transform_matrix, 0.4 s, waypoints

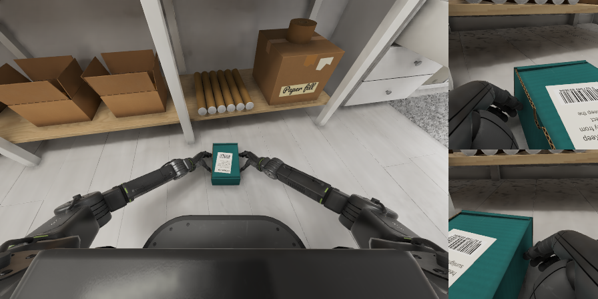R 518 -82 49, 3 67 -74, 100 -4 0, 80, tips 10 -7 104, 17 86 105, 3 86 105, -10 86 102, -23 83 89. L 517 71 48, 4 -67 -74, -100 -6 0, 81, tips 10 8 104, 16 -86 105, 3 -86 105, -11 -86 102, -23 -85 87. Base. Head 0 54. Camera 124 0 715, 58 0 -81, 0 -100 0
right matrix: 0.025 0.999 0.025 0.518 0.743 -0.036 0.668 -0.082 0.669 0.002 -0.744 0.049; gripper: 0.080; thumb: 0.010 -0.007 0.104; index: 0.017 0.086 0.105; middle: 0.003 0.086 0.105; ring: -0.010 0.086 0.102; little: -0.023 0.083 0.089
left matrix: 0.048 -0.998 0.041 0.517 -0.743 -0.063 -0.666 0.071 0.667 0.001 -0.745 0.048; gripper: 0.081; thumb: 0.010 0.008 0.104; index: 0.016 -0.086 0.105; middle: 0.003 -0.086 0.105; ring: -0.011 -0.086 0.102; little: -0.023 -0.085 0.087
base: 0.000 0.000 0.000
head: 0.002 0.950

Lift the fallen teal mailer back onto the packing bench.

right matrix: 0.024 0.999 0.023 0.518 0.742 -0.033 0.670 -0.079 0.670 0.001 -0.742 0.059; thumb: 0.016 -0.007 0.105; index: 0.019 0.085 0.105; little: -0.023 0.085 0.087
left matrix: 0.046 -0.998 0.038 0.516 -0.741 -0.060 -0.669 0.067 0.670 0.002 -0.742 0.058; gripper: 0.079; thumb: 0.016 0.006 0.105; index: 0.019 -0.085 0.106; little: -0.023 -0.084 0.088
